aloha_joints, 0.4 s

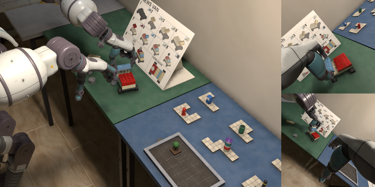R joints 105 140 -57 138 112 -53 4, 342 -531 246, 0 0 -100, 100 0 0, 119, tips 21 -14 152, 30 130 154, 6 130 155. L joints 125 -3 -87 99 53 -85 78, 623 -350 106, 1 1 -100, -91 40 -1, 38, tips 21 -16 153, 21 -94 155, 9 -56 78. Torso joints 284. Camera -180 -1359 1103, 49 55 -67, 75 -66 2
[2.180, -0.045, -1.520, 1.723, 0.922, -1.489, 1.358, 0.32, 0.021, -0.016, 0.153, 0.021, -0.094, 0.155, 0.009, -0.056, 0.078, 1.826, 2.439, -1.001, 2.412, 1.956, -0.921, 0.067, 1.00, 0.021, -0.014, 0.152, 0.030, 0.130, 0.154, 0.006, 0.130, 0.155, 0.284]

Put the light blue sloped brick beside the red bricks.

[2.178, -0.044, -1.522, 1.723, 0.920, -1.489, 1.357, 0.19, 0.022, -0.033, 0.151, 0.023, -0.076, 0.152, 0.009, -0.055, 0.078, 1.825, 2.439, -1.001, 2.412, 1.955, -0.921, 0.068, 1.00, 0.021, -0.014, 0.152, 0.030, 0.130, 0.154, 0.006, 0.130, 0.155, 0.284]
